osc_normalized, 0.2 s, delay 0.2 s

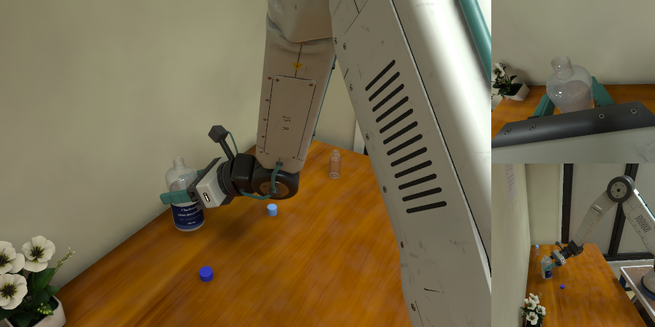R 837 -264 135, 88 29 -36, 29 -96 -7, 59. Camera 341 92 579, 55 -63 -56, -78 -62 -7

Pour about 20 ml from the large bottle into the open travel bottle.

[-0.148, -0.216, 0.003, 0.138, 0.101, -0.013, -0.01]
